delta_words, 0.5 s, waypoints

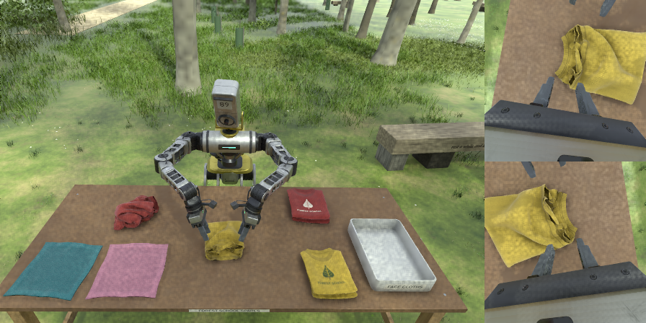R -130 950 895, 34 92 -22, -2 -22 -97, 43. L 17 951 894, -33 91 -23, -6 22 97, 43. Base. Camera 1803, 1 54 84, 100 -2 0

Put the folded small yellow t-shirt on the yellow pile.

R left 4 up 23 away 83 tipaway 5 ccw 1 open 9 L left 3 up 23 away 86 tipaway 5 cw 1 open 9 B500500500
